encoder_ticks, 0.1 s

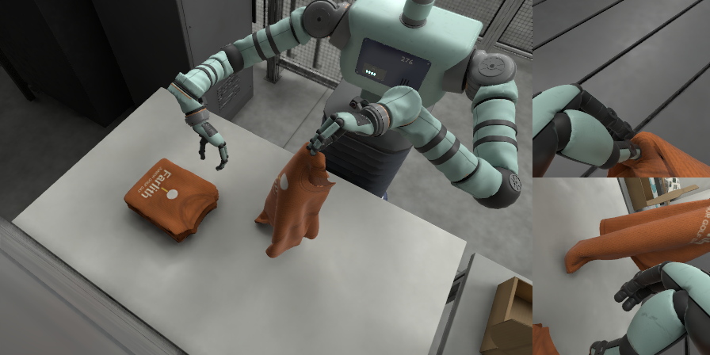R joints 36 53 -6 90 119 -98 -47, 531 -309 201, 41 4 -91, 1 100 5, 46, tips 13 10 104, 18 69 105, 3 69 105. L joints 76 38 -42 116 31 -74 83, 541 -23 477, 75 -40 -54, -47 25 -84, 0, tips 12 -30 105, 18 -42 106, 3 -44 107. Torso joints 291. Base. Camera 948 108 1028, -46 -27 -85, -52 85 2
2462,2652,1978,3073,3402,936,1517,46,13,10,104,18,69,105,3,69,105,2913,2484,1575,3370,2406,1207,2987,0,12,-30,105,18,-42,106,3,-44,107,291,0,0,2048

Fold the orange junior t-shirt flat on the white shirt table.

2462,2652,1978,3073,3402,936,1517,46,13,9,104,17,69,105,3,68,105,2913,2484,1575,3370,2406,1207,2987,0,18,-72,80,15,-15,88,5,-27,96,291,0,0,2048
